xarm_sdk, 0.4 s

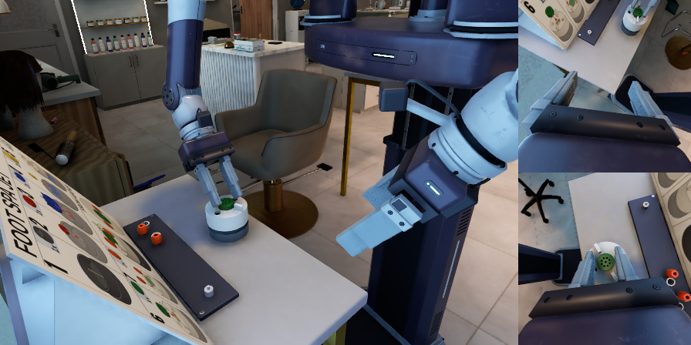R 425 -37 935, -6 64 -76, 99 10 1, 37. L 363 257 1033, 30 -55 -78, -87 -49 1, 94. Base. Camera 638 500 1281, -42 -78 -46, -87 50 -5
right.set_servo_cartesian([424.7, -36.9, 935.1, 179.6, -40.3, 96.2])
right.set_gripper_position(331)
left.set_servo_cartesian([363.1, 257.3, 1032.8, 179.3, -38.8, -60.4])
left.set_gripper_position(847)
base.move(0.0, 0.0, 0.0)

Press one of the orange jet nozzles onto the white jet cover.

right.set_servo_cartesian([455.8, -35.6, 959.8, 179.5, -40.2, 85.2])
left.set_servo_cartesian([362.9, 257.3, 1032.8, 179.3, -38.9, -60.4])
base.move(0.2, 0.0, 0.0)
